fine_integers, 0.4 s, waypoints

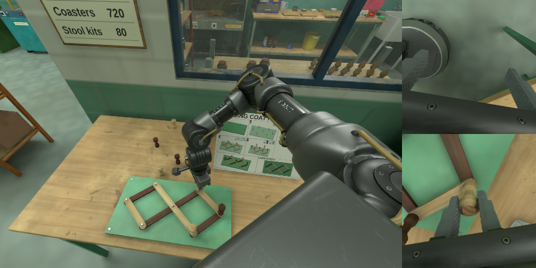R 421 -218 92, 0 0 -100, 99 -11 0, 25. L 331 450 163, 0 0 -100, 99 13 0, 110. Base. Camera 119 -42 768, 59 -36 -72, -52 -85 0
42079,-21785,9164,23376,20971,22,2524,33121,44995,16295,-20758,-23543,-21,11000,0,0,0

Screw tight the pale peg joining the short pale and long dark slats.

42042,-21819,9131,30355,8249,-16,34,33081,44989,16241,-20869,-23467,47,11000,9,0,-3
